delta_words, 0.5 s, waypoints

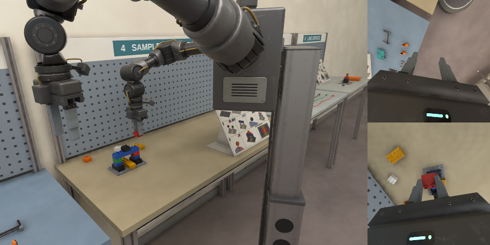R -234 427 1126, 0 100 0, 71 0 -71, 31. L -275 196 526, 0 100 0, 83 0 -56, 54. Base. Camera 575, -1 32 95, 100 3 0

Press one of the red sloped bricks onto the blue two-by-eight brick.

R left 26 down 20 near 47 cw 1 close 30 L right 0 B500500500
